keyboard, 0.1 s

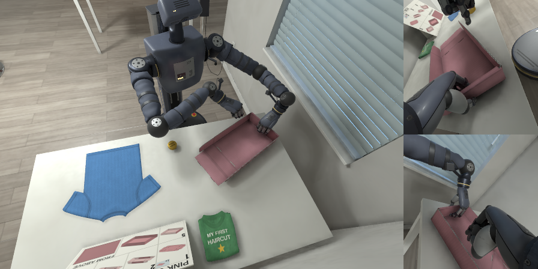R 232 780 613, 35 93 -14, 86 -38 -35, 0, tips 21 43 80, 18 45 123, 6 43 74, -10 40 66, -22 39 60. L 398 879 609, 9 99 7, 77 -12 63, 5, tips 16 -41 123, 21 -61 125, 5 -62 124, -12 -61 122, -27 -61 109. Base. Camera 1677, 4 85 53, 100 -5 0

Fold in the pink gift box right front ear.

R> a19 s13 q2 L> x5
